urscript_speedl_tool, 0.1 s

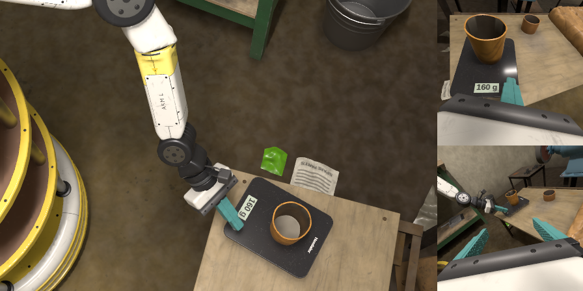R -151 1092 40, 68 44 58, 57 17 -80, 110. L 86 1267 292, 51 72 -47, -68 0 -73, 0. Camera 1319, 3 93 36, 100 -4 0

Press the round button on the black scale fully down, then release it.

speedl(in_tool([0.000, 0.000, 0.000, 0.00, 0.00, 0.00]), a=5) # right
rq_move(0) # right
speedl(in_tool([-0.002, -0.002, 0.010, 0.00, 0.00, 0.00]), a=5) # left
rq_move(255) # left
